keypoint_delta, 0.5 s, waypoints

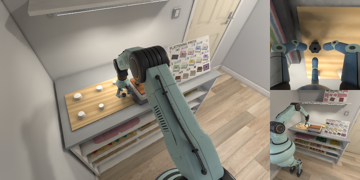R -79 667 604, 0 100 1, -100 0 1, 46, tips 0 -31 132, 27 15 132, -27 16 132. Base. Head -27 46. Camera 1561, 0 72 69, 100 0 0

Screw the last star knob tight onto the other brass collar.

R500521500504500500495500501t500500500i500500499m500500500 B500500500 E500501
